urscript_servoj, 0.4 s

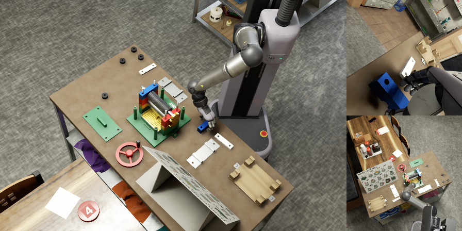R joints 124 2 -49 119 -83 71 22, 376 -328 34, 4 -5 -100, 75 66 0, 46, tips 13 10 105, 18 68 106, 3 68 106, -11 69 102. Torso joints 765. Base. Camera 1378 -622 1646, -54 7 -84, 4 100 6
servoj([2.1602, 0.0425, -0.8611, 2.0812, -1.4493, 1.2426, 0.3870])
rq_move(110)
set_thumb([0.013, 0.010, 0.105])
set_index([0.018, 0.068, 0.106])
set_middle([0.003, 0.068, 0.106])
set_ring([-0.011, 0.069, 0.102])
set_torso([0.765])
set_base([0.000, 0.000, 0.0000])

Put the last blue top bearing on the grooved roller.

servoj([2.1564, 0.0448, -0.8575, 2.0787, -1.4445, 1.2400, 0.3841])
rq_move(175)
set_thumb([0.013, 0.028, 0.105])
set_index([0.018, 0.059, 0.107])
set_middle([0.003, 0.059, 0.108])
set_base([0.000, 0.000, -0.0003])
